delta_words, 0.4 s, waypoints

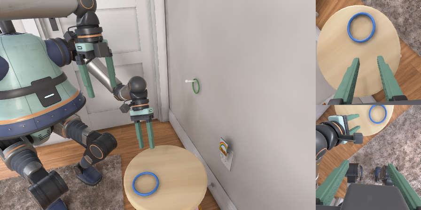R -184 181 484, 0 100 0, -52 0 -86, 80. L -72 420 485, 9 90 -43, -88 27 39, 36. Camera 960, -3 46 89, 100 7 0

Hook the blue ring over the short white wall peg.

R right 0 L left 39 down 20 near 85 tipaway 5 cw 7 tipleft 14
